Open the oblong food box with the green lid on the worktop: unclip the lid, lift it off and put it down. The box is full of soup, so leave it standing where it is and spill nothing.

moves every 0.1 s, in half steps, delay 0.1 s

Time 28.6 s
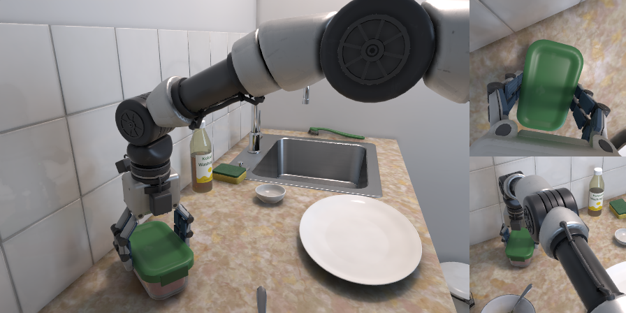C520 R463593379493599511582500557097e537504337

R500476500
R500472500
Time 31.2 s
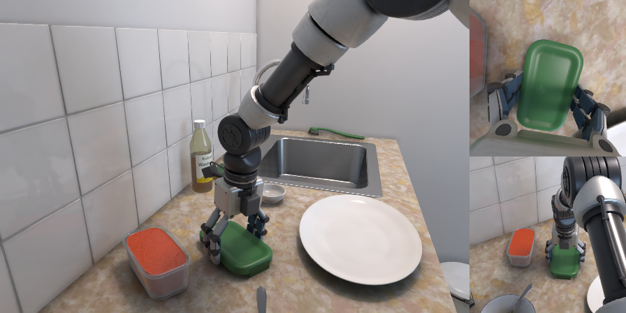C520 R500603396492599511582500557097e552484351

R500502500500500500523
hold
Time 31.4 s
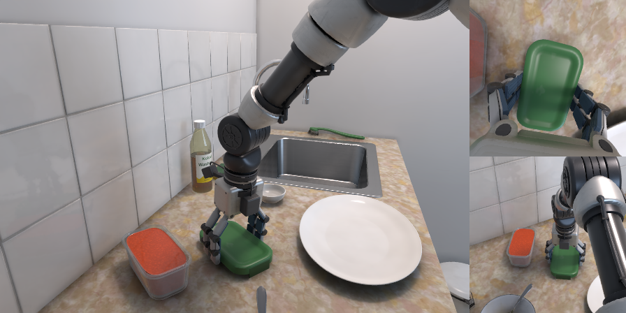C520 R500603396492599511582500557097e552484351

R499502499
hold
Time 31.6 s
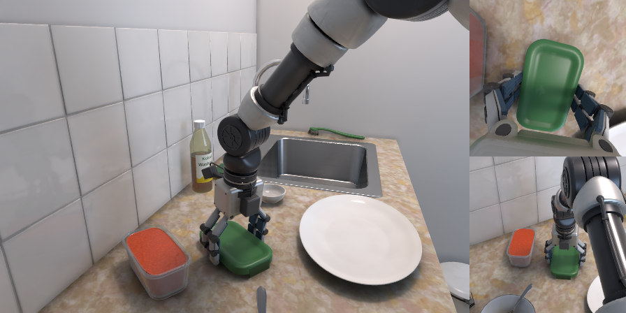C520 R500603396493599511582500557106e552484351

R500500500
hold
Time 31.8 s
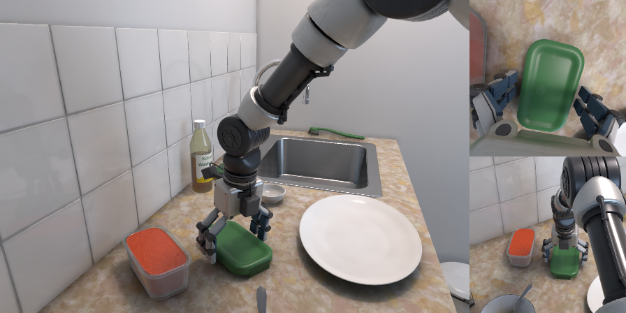C520 R500603396492599511582500557120e551484351

R500496500
R501476499
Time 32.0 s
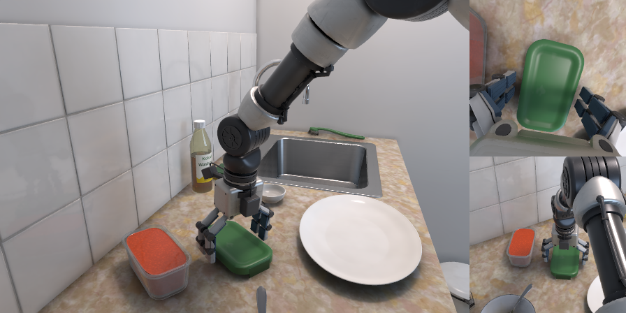C520 R500603396492599511582500557120e551484351

R501450499
R507418495
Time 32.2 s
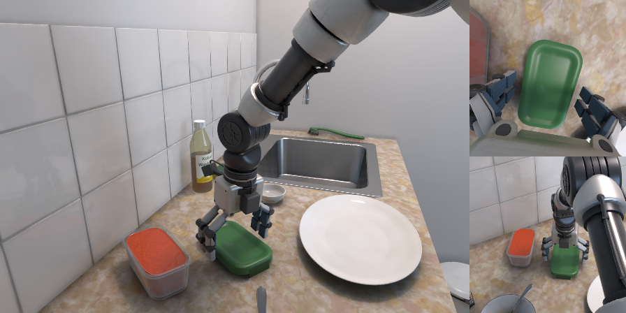C520 R500600396492599511582500557120e552483350

R511400491
R515404486
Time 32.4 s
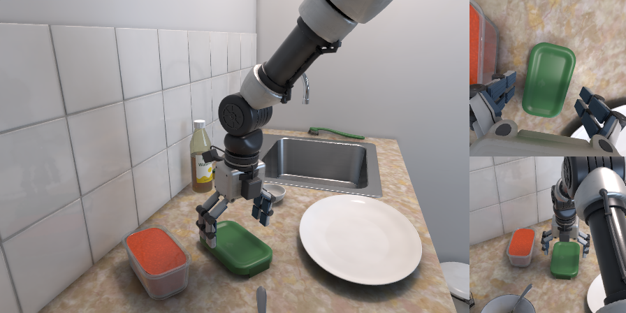C520 R501591395492599512582500557120e554477349

R516426485
R509460490
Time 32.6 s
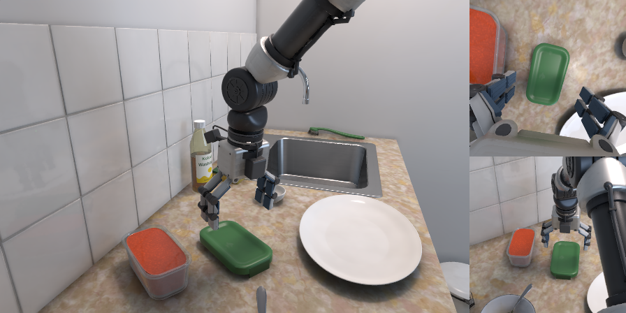C520 R502582394492599512582500557120e557469346

R503486497
hold
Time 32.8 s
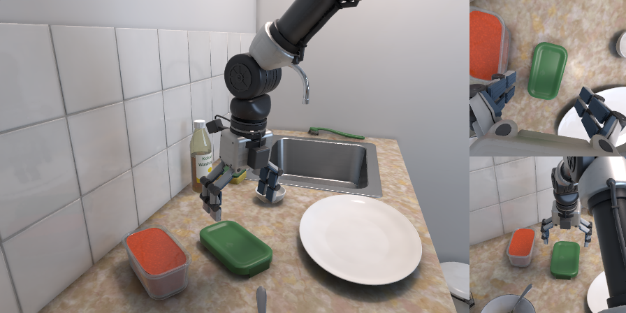C520 R503578393492599512582500557120e559465345

hold
hold
